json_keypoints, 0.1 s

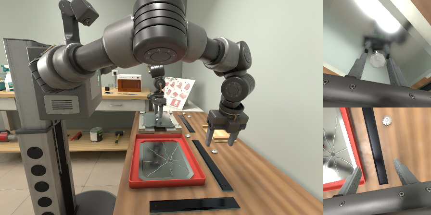R 600 -377 120, 3 26 -97, 99 -11 0, 72. L 483 140 59, 0 0 -100, -37 93 0, 46. Base. Camera 293 -803 366, 21 94 -26, 98 -21 4
{"right": {"points": [596.9, -407.6, 235.4, 554.4, -371.7, 119.6, 646.0, -381.8, 119.5]}, "left": {"points": [483.0, 140.0, 178.7, 470.7, 171.0, 58.7, 495.4, 109.6, 58.6]}, "base": [0.0, 0.0, 0.000]}

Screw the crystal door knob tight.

{"right": {"points": [596.8, -407.3, 235.5, 554.2, -371.5, 119.6, 645.8, -381.6, 119.5]}, "left": {"points": [483.3, 139.9, 177.4, 457.6, 161.0, 57.5, 508.9, 119.4, 57.4]}}
